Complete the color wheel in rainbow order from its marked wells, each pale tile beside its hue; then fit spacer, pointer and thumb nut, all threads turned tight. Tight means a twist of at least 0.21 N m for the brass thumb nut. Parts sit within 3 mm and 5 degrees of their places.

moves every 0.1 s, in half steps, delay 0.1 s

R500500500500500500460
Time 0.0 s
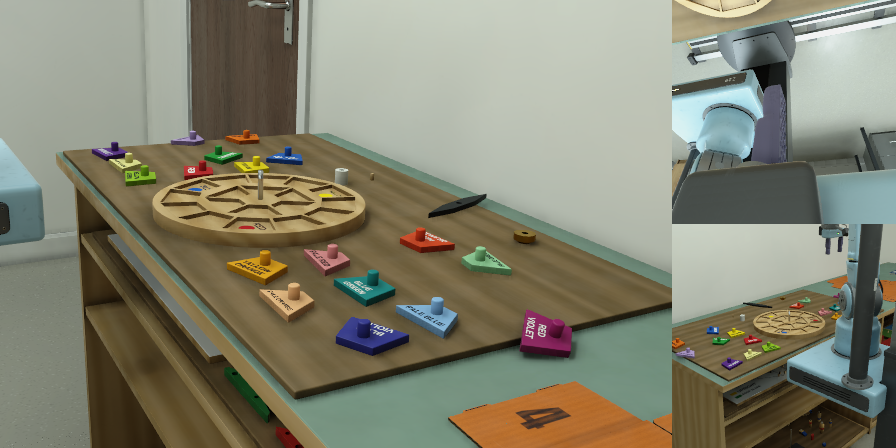C517 R461512503500600500551501414072e385430513

R503508497500504500460
R509522490500512500460
R517542481500524500464
R525560473500534500500
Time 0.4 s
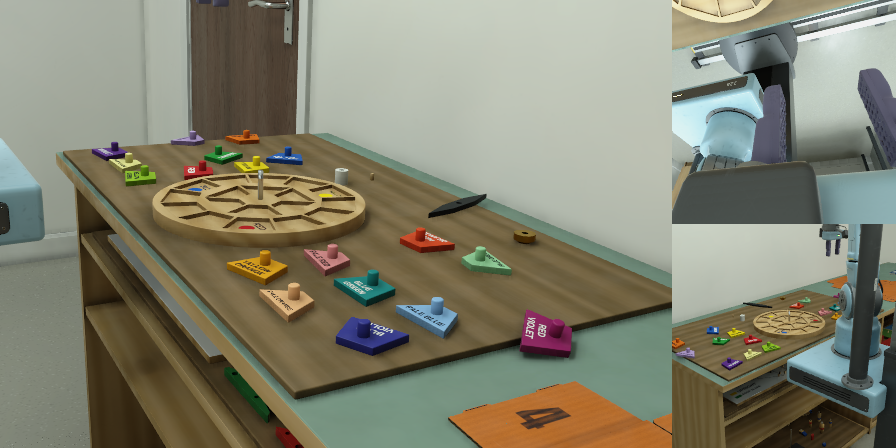C517 R463517501500600500543501410034e389431512

R532576466500542500500
R536588461500548500500
R538594459500552500500
R538596459498552500500
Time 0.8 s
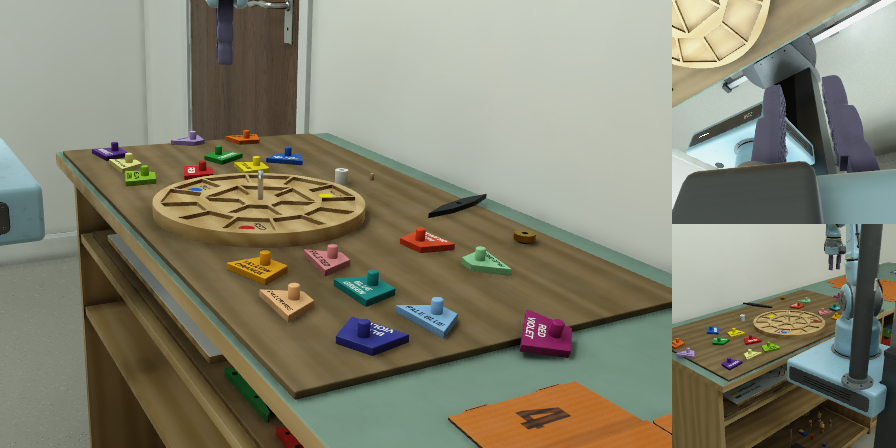C517 R469533494499600501515501401025e401435510

R538596461498550498500
R535596463500548498500
R533598462500546500500
R530600466498542500500
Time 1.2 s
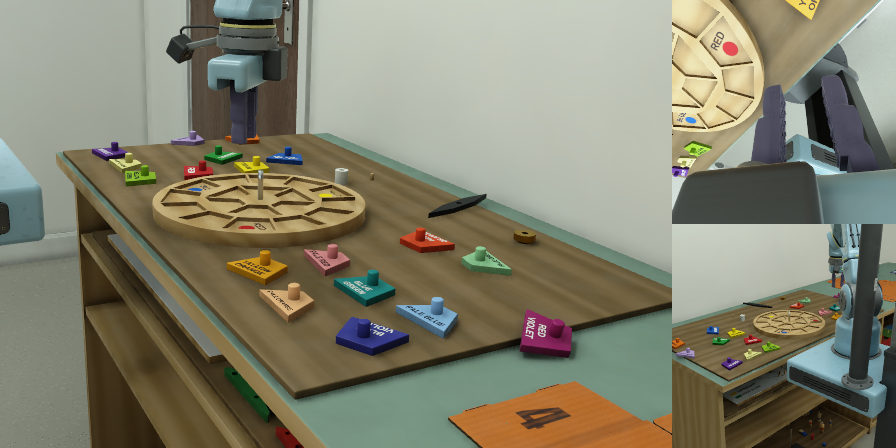C517 R478557485499600501473500404025e424447506

R524594475498534498500
R517584481500524498500
R511564488500514500500
R505548495
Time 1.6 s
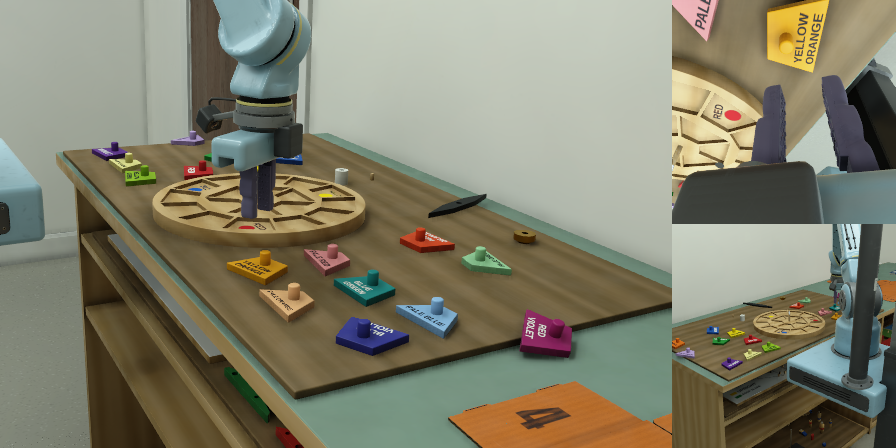C517 R482575481500600500455500411025e437459502

R500526500
R498510500
hold
hold
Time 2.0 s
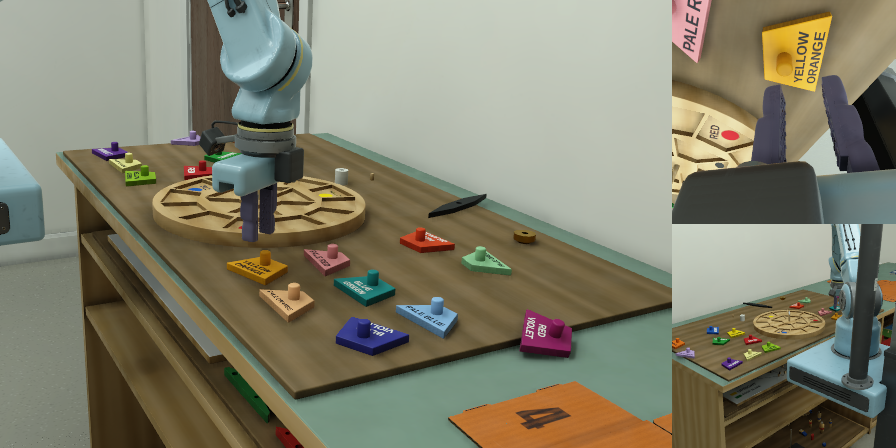C517 R482579481500600500455500411025e439461501

R502500502
R506506508
R510516510
R506524508
R502528502
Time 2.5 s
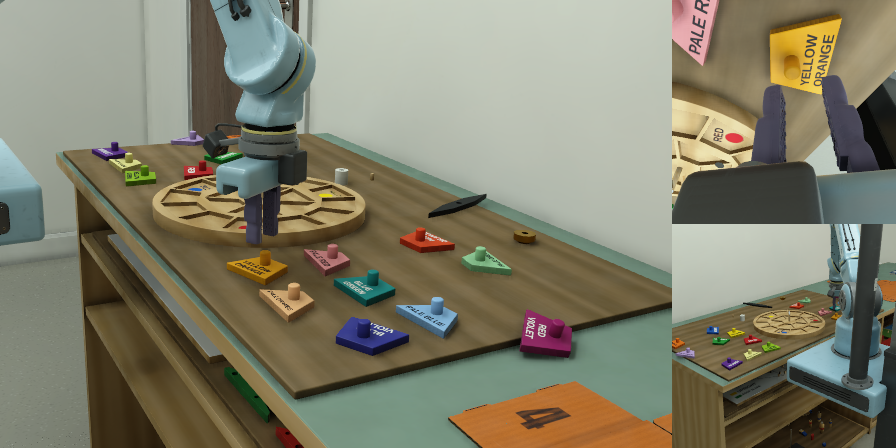C517 R483581482500600500455500411025e441463502

R500528500
R498524498500500500496
R498516498
R498508498500500500475
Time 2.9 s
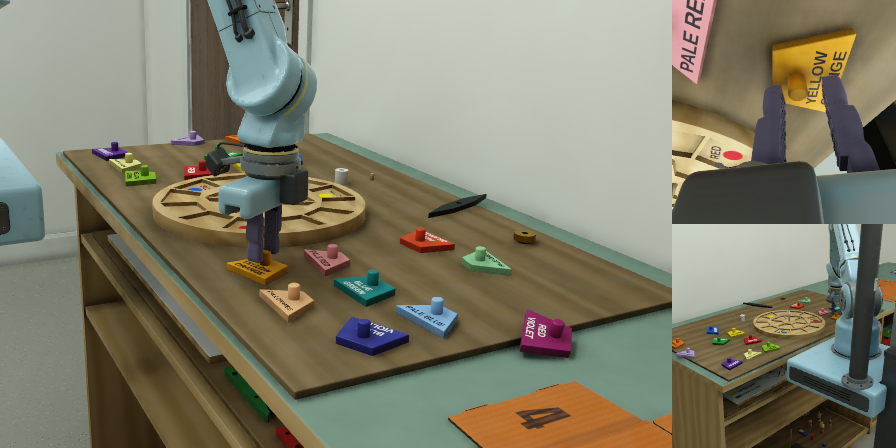C517 R483587482500600500455500411022e444466501

R500504500
R500502500
hold
R500498500
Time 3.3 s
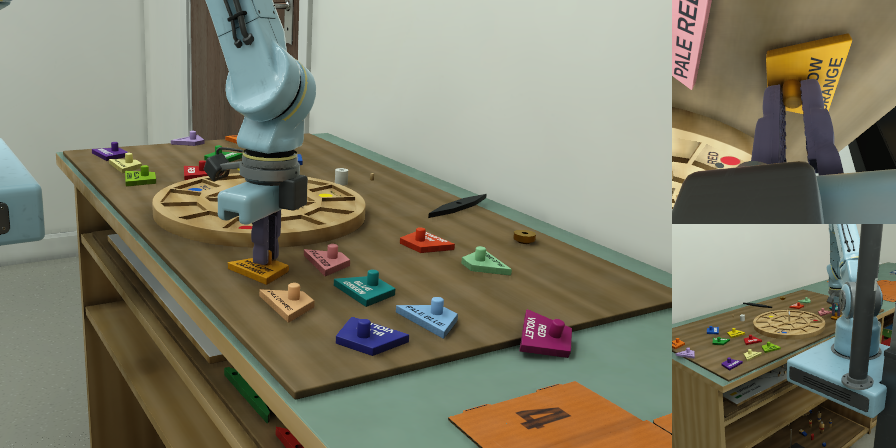C517 R483587482500600500455500411011e444466501

R500480500
R502458502500498500500
R503440513500484500500
R508438528500468500500
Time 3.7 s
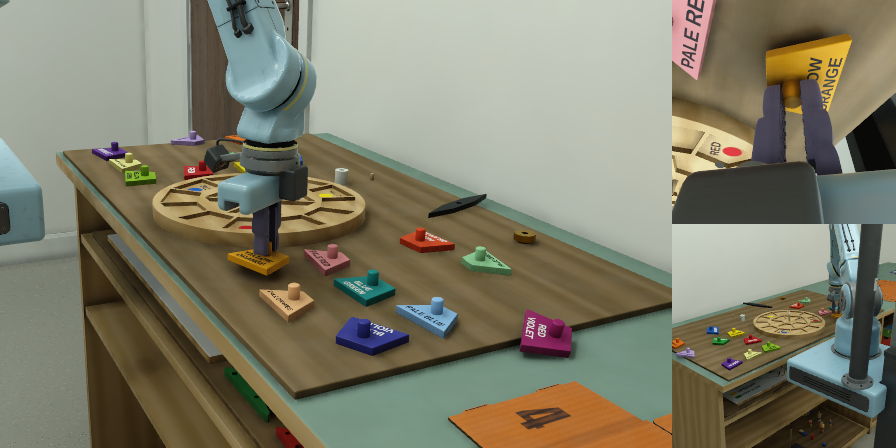C517 R483581482500600500457500410011e440461503

R514452544500450500500
R520472556500434500500
R521488562500428500500
R520496564500426500500
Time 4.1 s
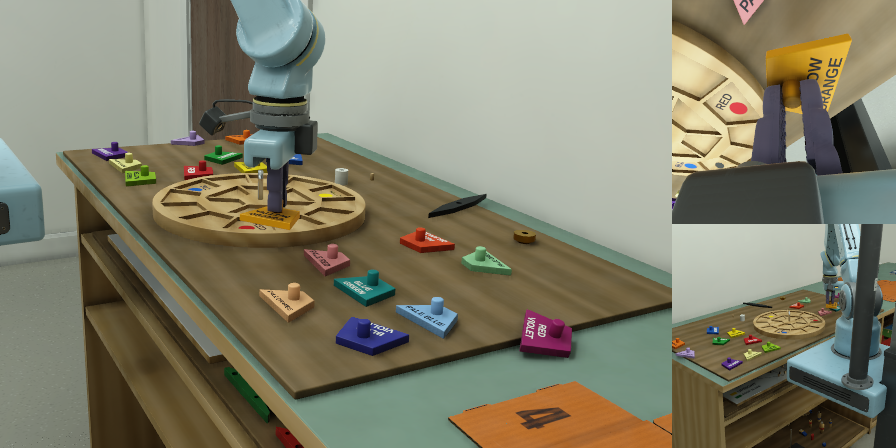C517 R486572493500600500496500400011e436457506

R521498562500428500500
R521500562500428500500
R521500562500428500500
R520500564500428500500
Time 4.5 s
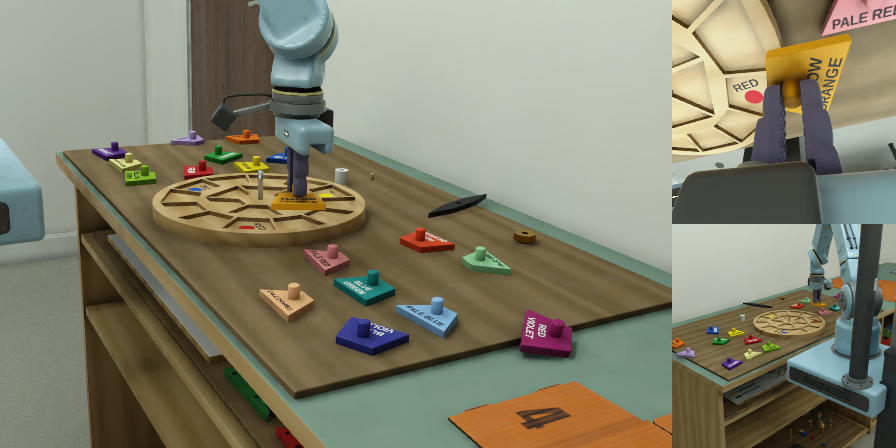C517 R490572504500600500543500410011e437458508

R520500564500428500500
R521500562500428500500
R521502562500428500500
R521502562500428500500
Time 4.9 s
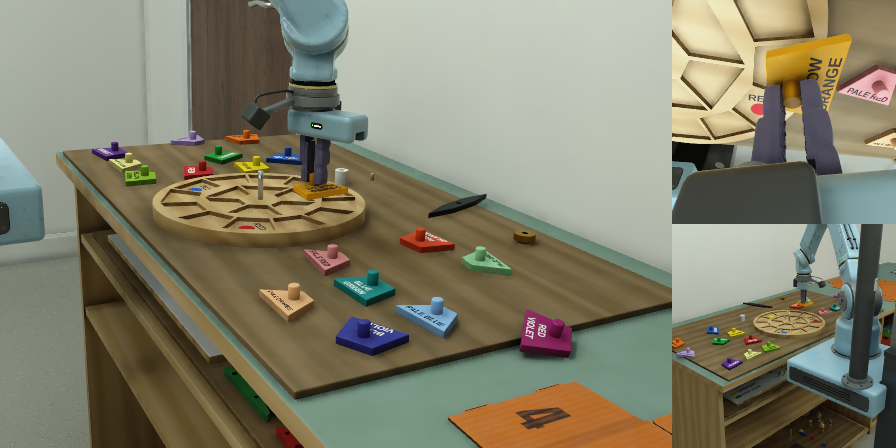C517 R495572520500600500587500451011e440461510

R521500562500428500500
R519502560500430500500
R517508553500438500500
R516514547500448500500
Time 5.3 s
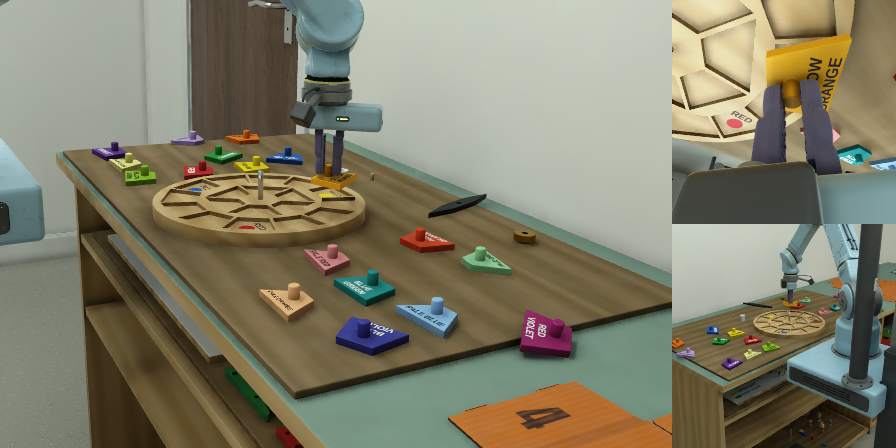C517 R499572533500600500600500502011e444465513

R509520531500466500500
R505524515500482500500
R503516505
hold
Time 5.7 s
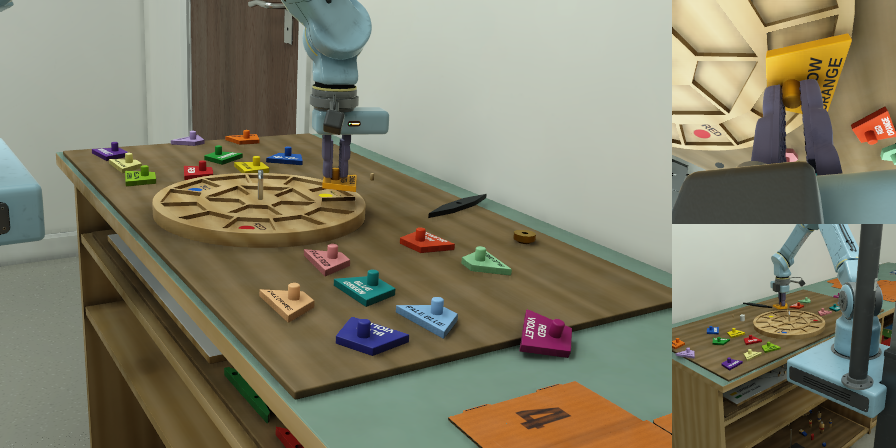C517 R501577539500600500597500525011e447469514

R498500500500500500500
hold
hold
hold
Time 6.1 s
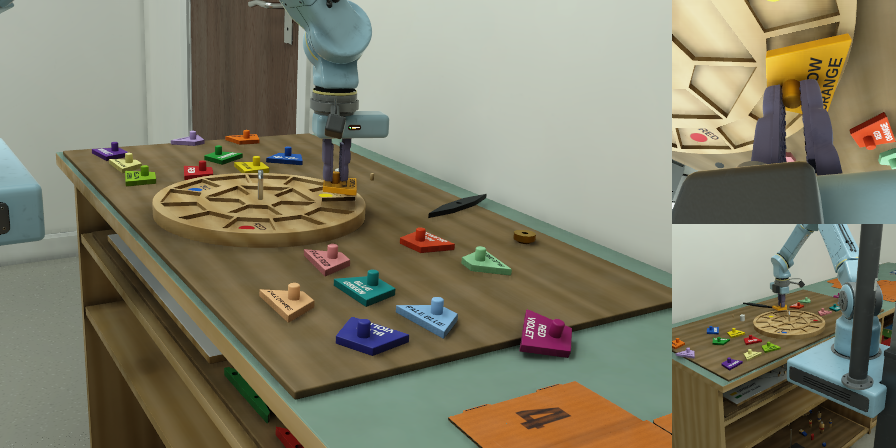C517 R500577539500600500597500525011e447469514

R500510498502500500500
R499520496
R498524498
R498520500
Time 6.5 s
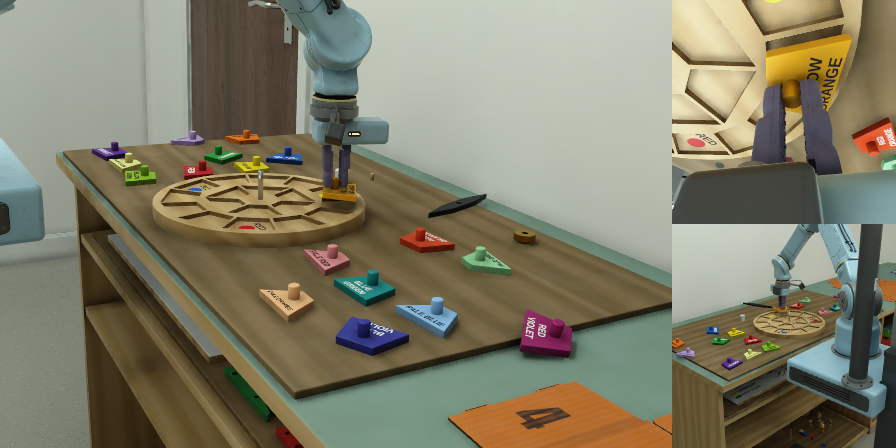C517 R500580538500600501597500525011e449471514

R500518500
R500516500
R500510500
hold
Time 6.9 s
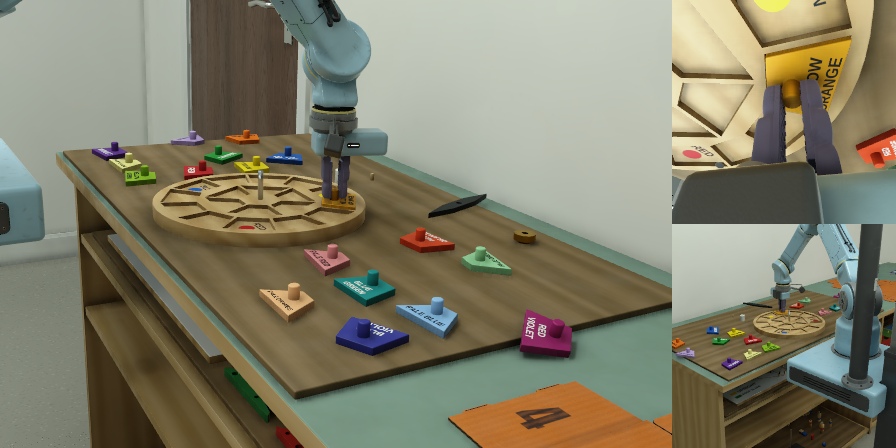C517 R500584538500600501597500525011e450472514

hold
R500500500500498500514
hold
R500500500500500500500
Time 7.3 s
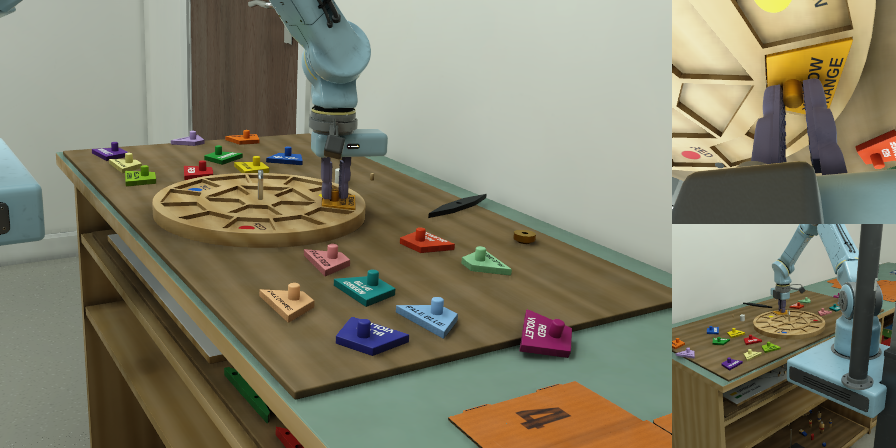C517 R500584538500600501597500526023e450472514

hold
R498486500
R496458499
R495446485500512500500
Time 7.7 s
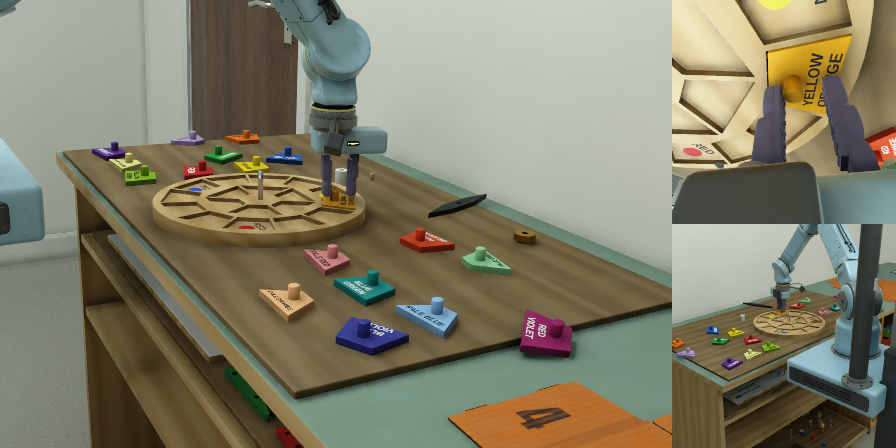C517 R500581538500600501597500525025e449472514

R496456462500532500500
R498476438500550502500
R501488426500562500500
R500496418500568500500
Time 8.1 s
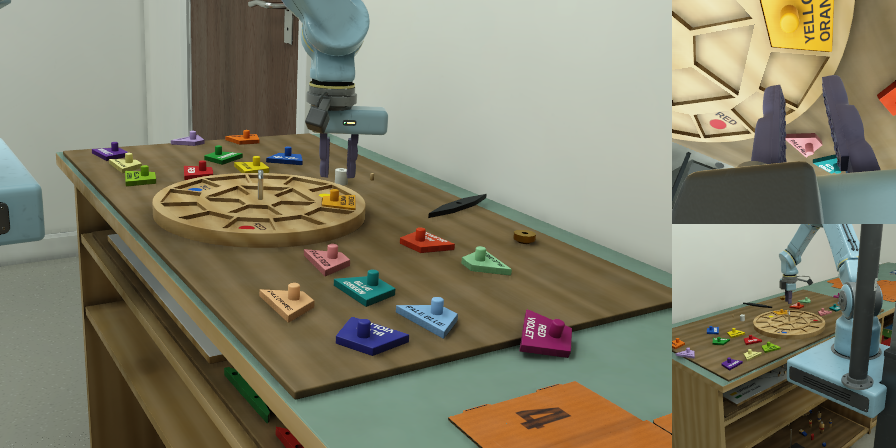C517 R500573529499600500600501498025e444465511

R498498418500568500500
R498500418500570500500
R498500420500570500500
R498502420500568500500
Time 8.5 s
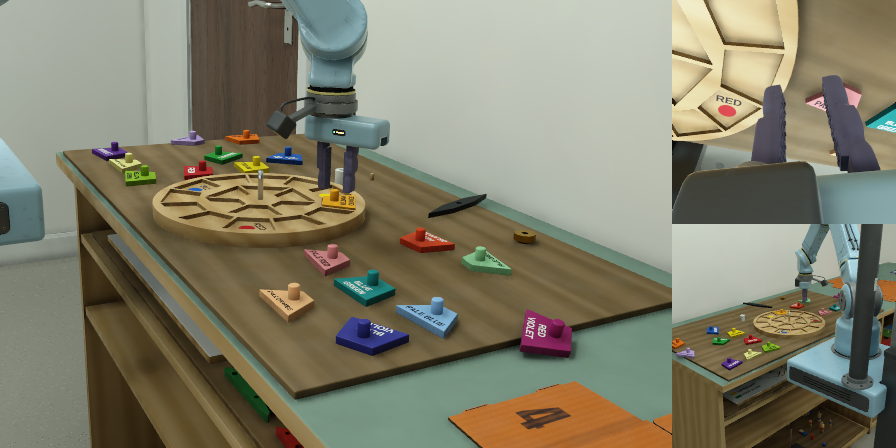C517 R500573509500600501582501442025e442463504

R500502418500568500500
R501512424500562502500
R500526436500552502500
R500534457500536500500
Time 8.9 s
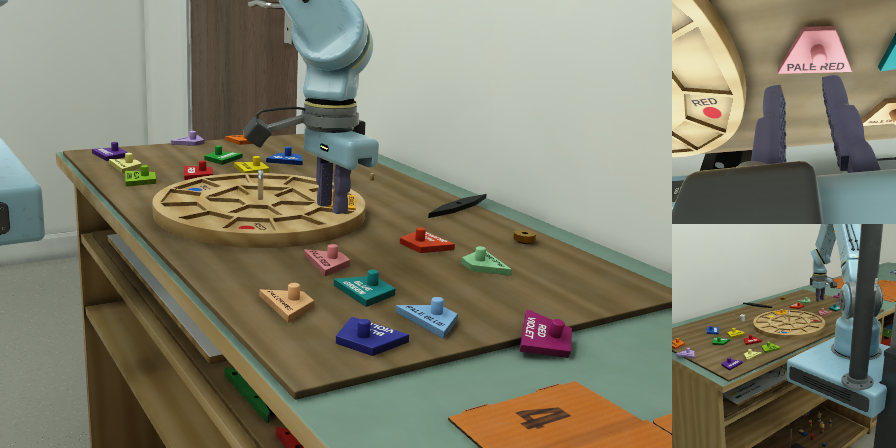C517 R500576492499600501547501412025e443466499

R499532477500518500500
R499524494500506500500
R500512500
hold
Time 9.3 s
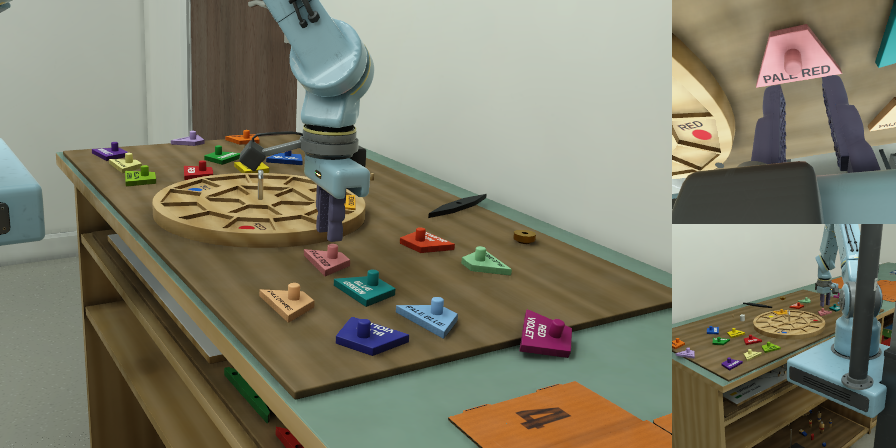C517 R500581490499600501539501408025e445469498

hold
hold
R507514504
R513526507
R511530505
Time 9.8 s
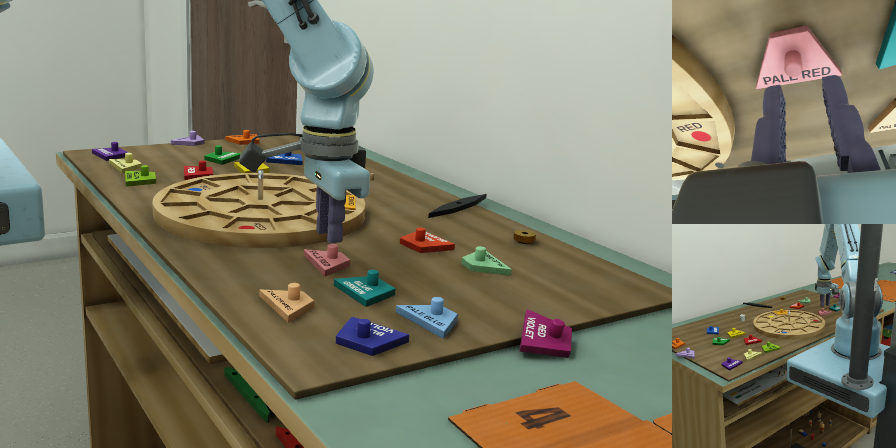C517 R500582490500600501539501408025e446470498

R504522499500500500496
R500516498
R500510498500500500475
R500504498
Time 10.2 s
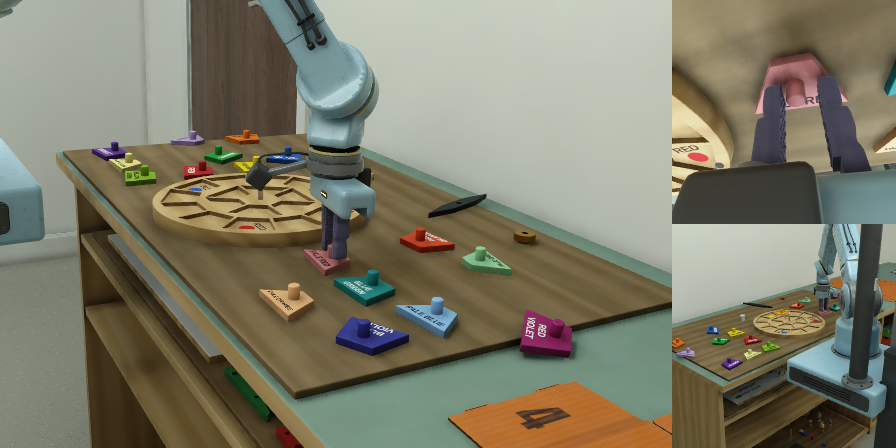C517 R502587490499600501539501408019e449474498

hold
hold
R500498500
R500480500
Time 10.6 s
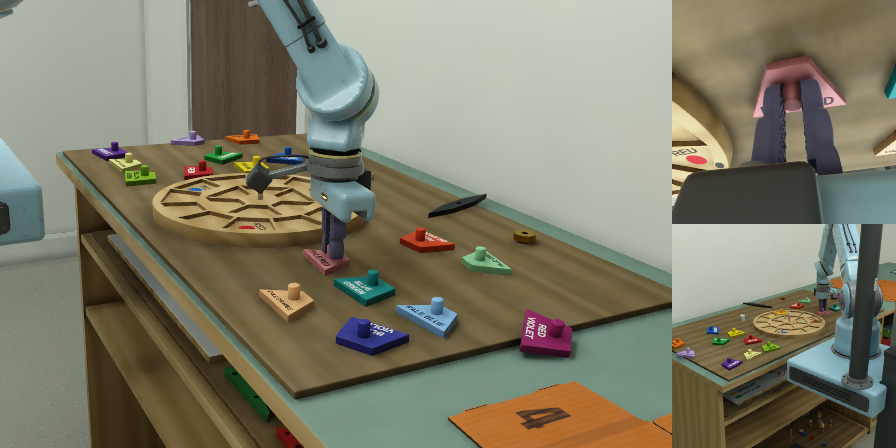C517 R502588490499600501539501408011e449474498

R497458503
R489438514500488500500
R479432530500474500500
R461450553500452500500
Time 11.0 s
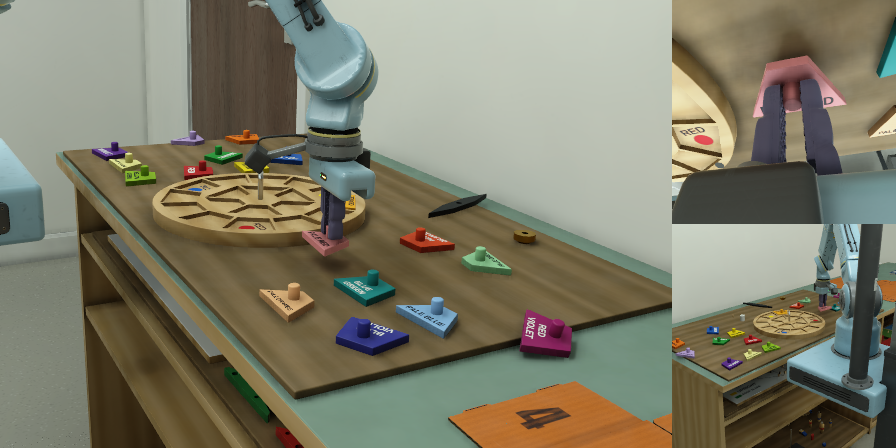C517 R500578492499600501545501411011e443465500

R446472574500434500500
R440490583500428500500
R438496584500426500500
R440502583500426500500
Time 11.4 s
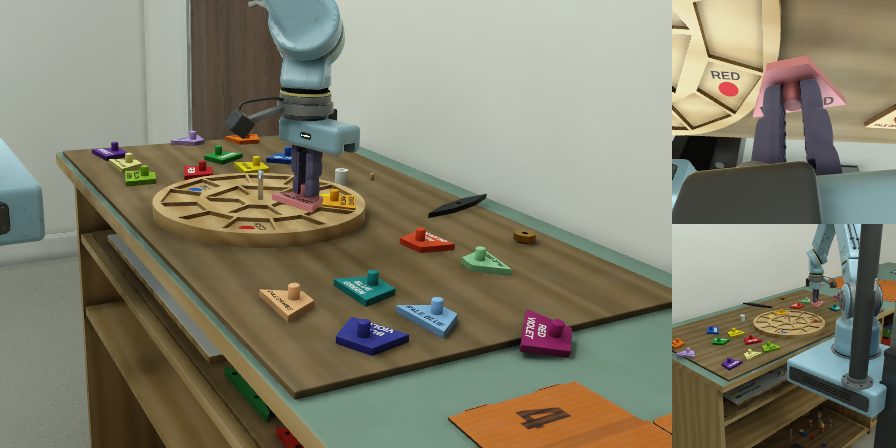C517 R488572508500600500581501442011e436457504

R440502581500428500500
R447506570502436500500
R456514560502446500500
R473522539500466500500
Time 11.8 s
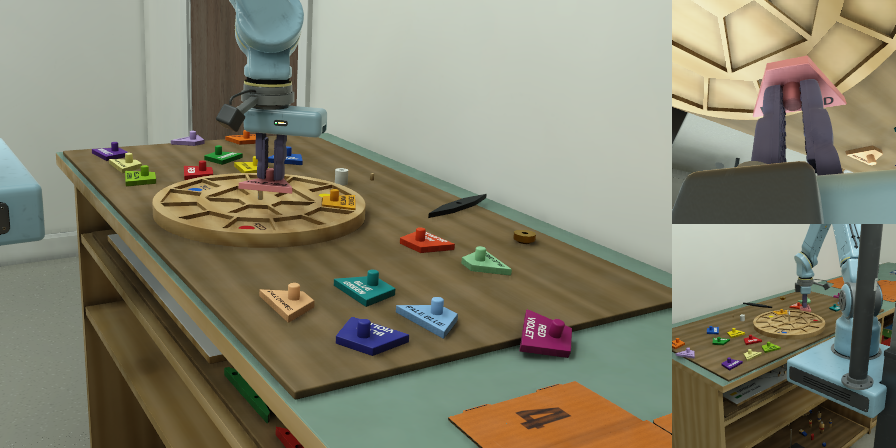C517 R476573524500600501599501489011e433454509

R487526520500484500500
R495518505
hold
R500500500500500500500
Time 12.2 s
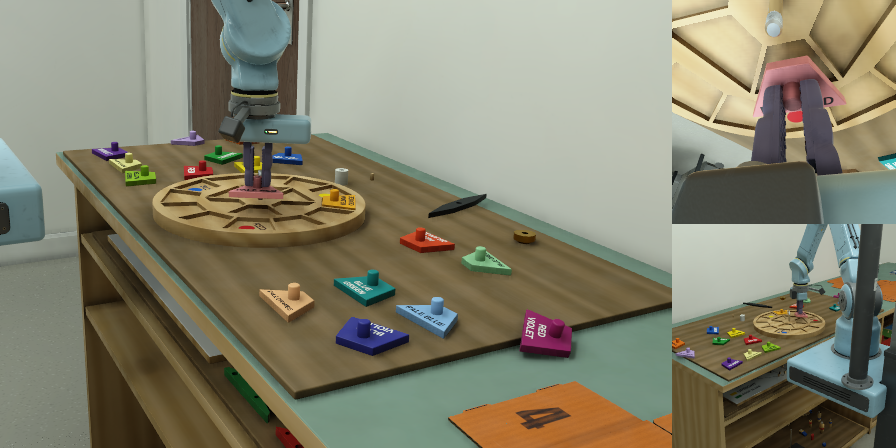C517 R473577527500600501600500501011e435455511

hold
R500502500
R500510500
R500520498500502500500
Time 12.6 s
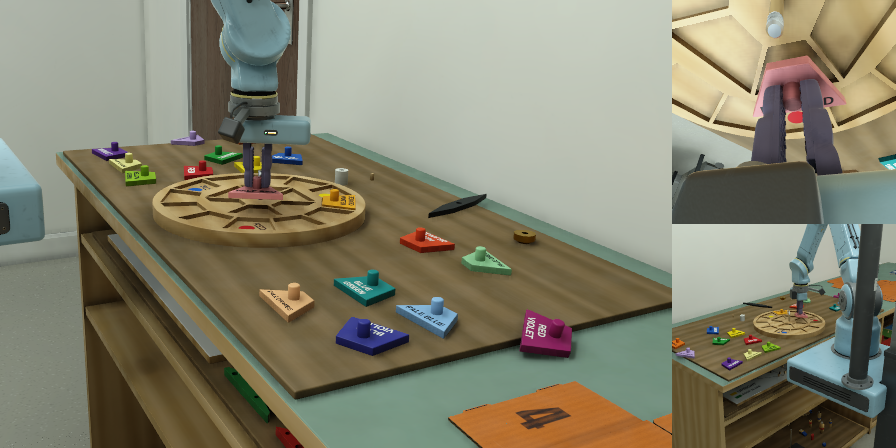C517 R473577527500600501600500501011e435455511

R500524498
R500522500
R500518500
R500516500
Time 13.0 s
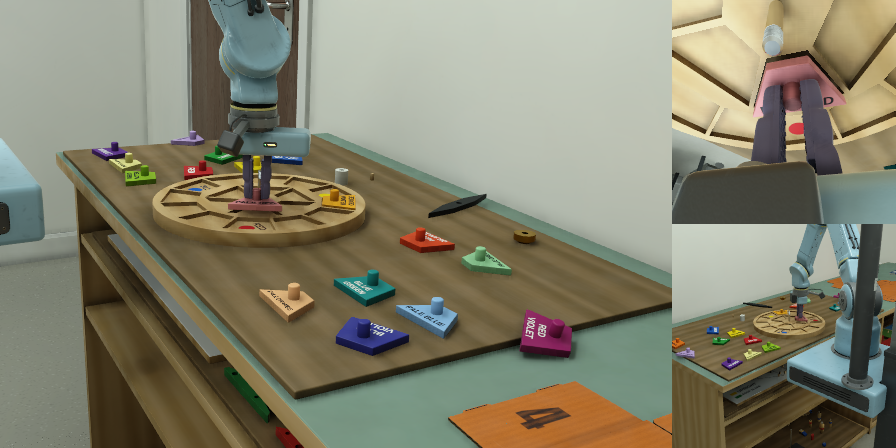C517 R473582527499600501600501500011e438459512

hold
hold
hold
R500500500500500500514
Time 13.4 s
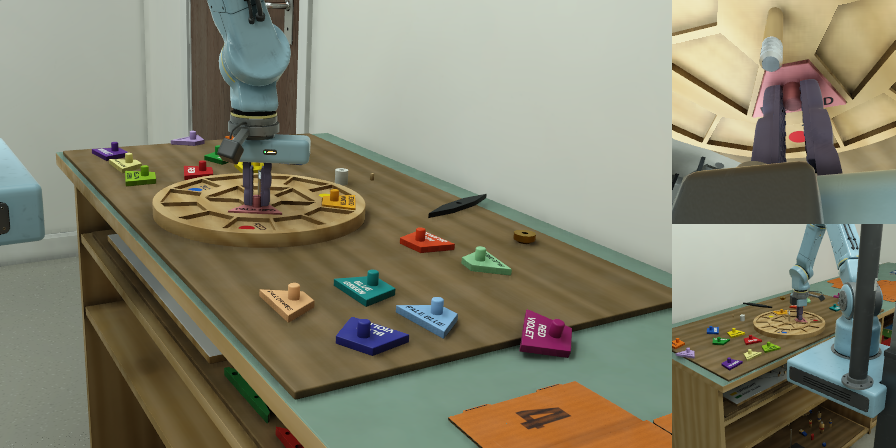C517 R473584527500600501600500500011e439460512

hold
hold
hold
R500486500
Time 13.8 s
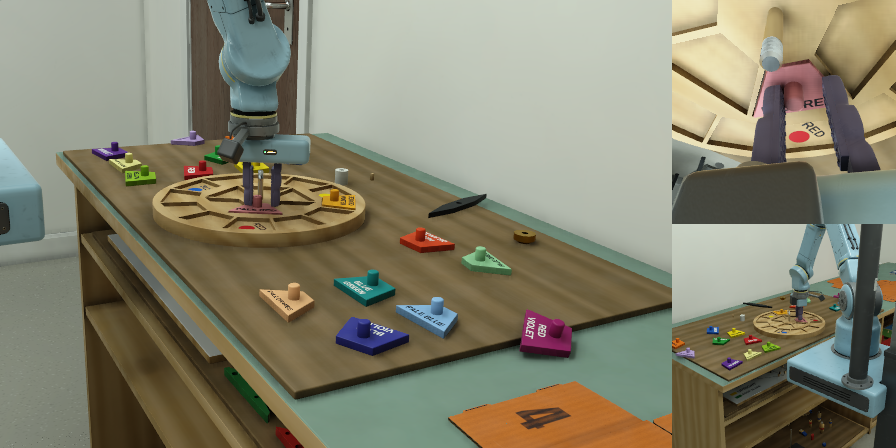C517 R473584527500600501600500500025e439460512

R496458499
R489440512500506500500
R483438531500518500500
R474456558500532500500
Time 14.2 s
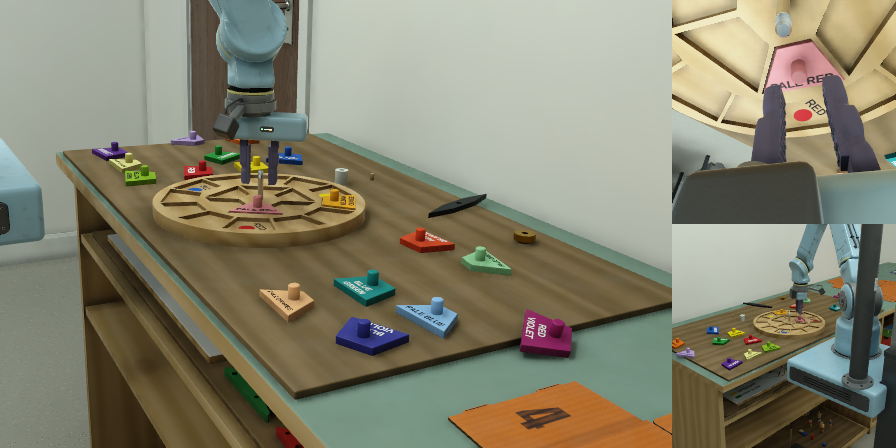C517 R472575529500600501600500496025e434454511

R463474582500544500500
R456490594500552500500
R455498598500554500500
R455500598500554502500
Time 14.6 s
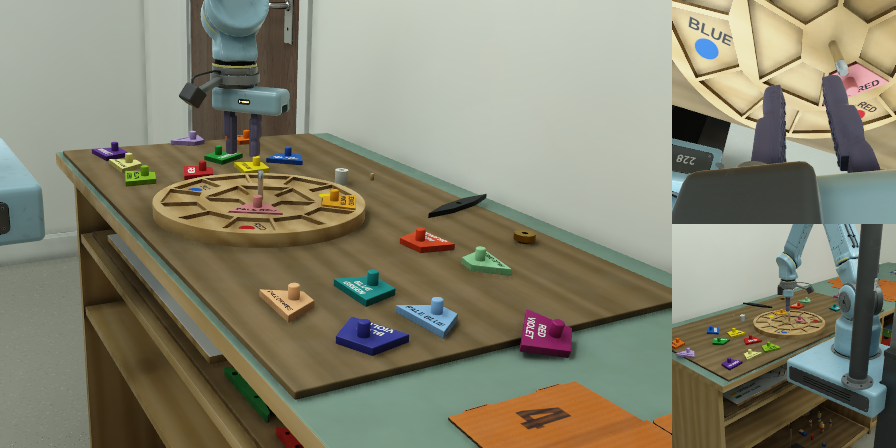C517 R463570547500600501593500463025e426449524

R457500599500554502500
R455500598500554500500
R455500598500554500500
R455502598502554500500
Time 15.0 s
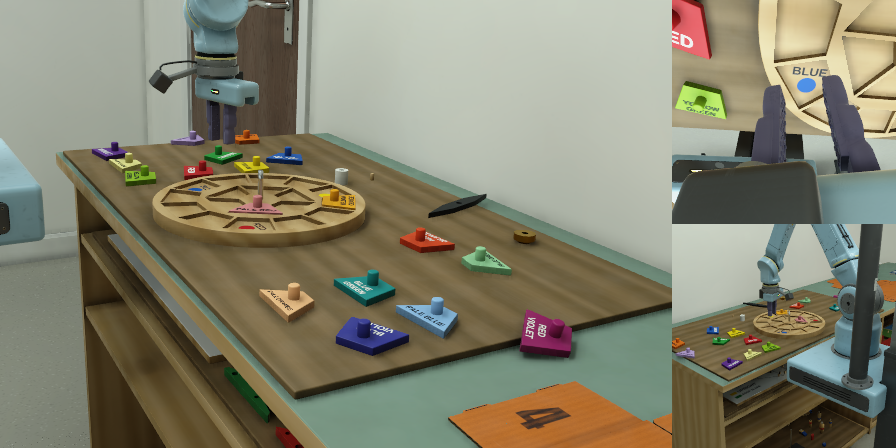C517 R452570570500600500567500426025e418448546

R455508596502554500500
R462522584500548500500
R474542562500534500500
R486550536500520500500
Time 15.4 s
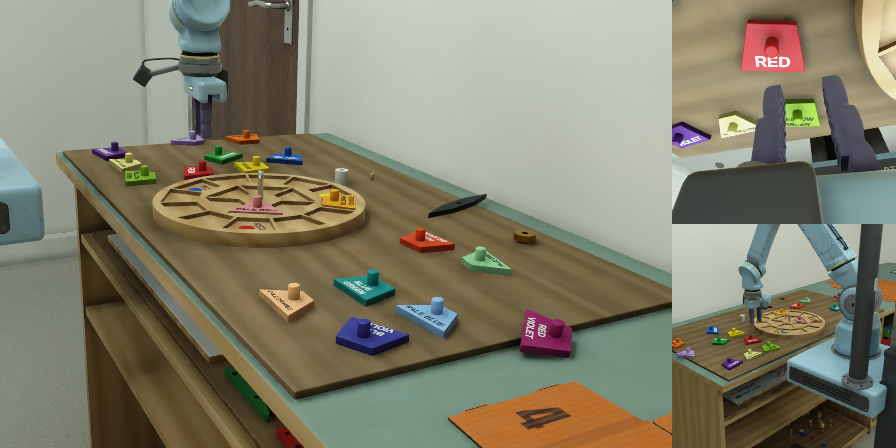C517 R444575588500600501538501408025e413452561

R493542513
R497526503500502500500
hold
R500502500
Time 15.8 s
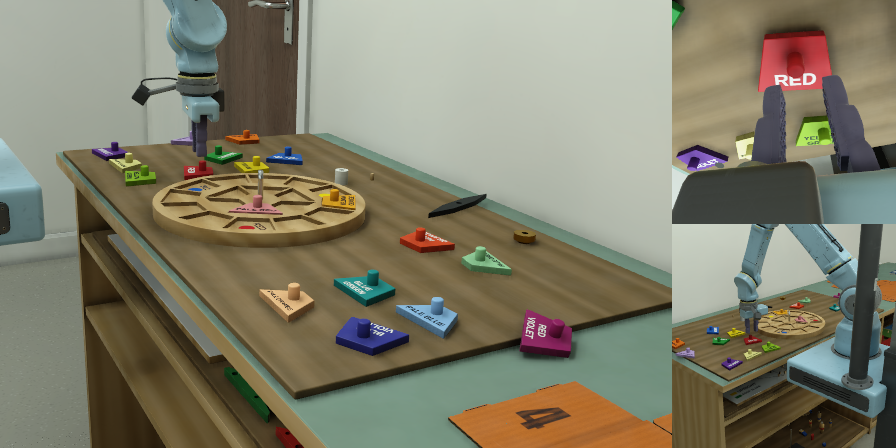C517 R443581590500600500535500406025e415456565

hold
hold
R506512501
R510524502
R508528500
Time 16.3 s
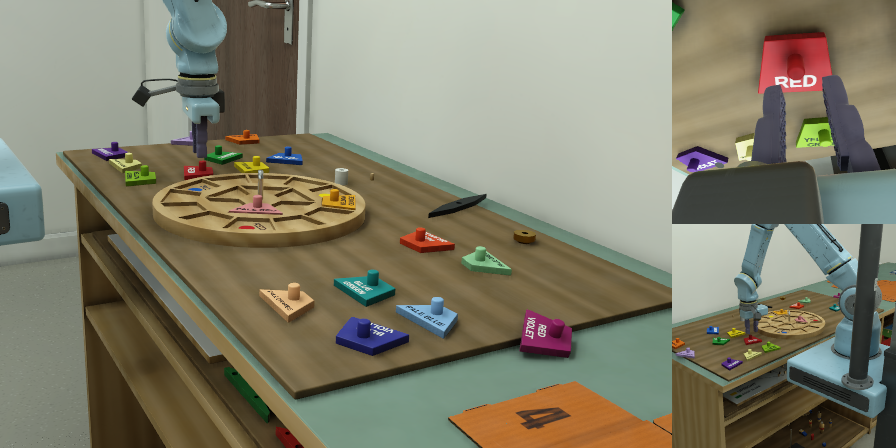C517 R443582590500600500535500406025e416457566

R502522498500500500496
R500516498
R502510498500500500476
R500504498
